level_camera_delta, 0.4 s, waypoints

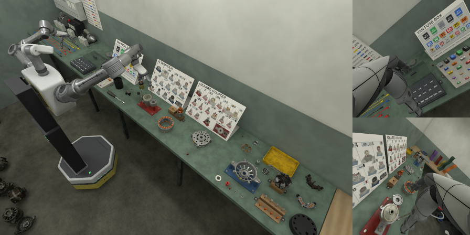R -229 983 1217, 2 100 -7, 75 -6 -66, 104, tips 9 -9 133, 25 110 136, 7 112 135, -11 44 71. L -973 949 1684, 0 100 0, -66 0 -75, 104, tips 9 10 133, 25 -112 135, 6 -113 135, -11 -113 131. Base. Camera 1254, 1 76 66, 100 -2 0

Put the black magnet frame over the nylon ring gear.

R456490536501469501488t501506501i501497500m500493500r500500500 L499500500 B500500500
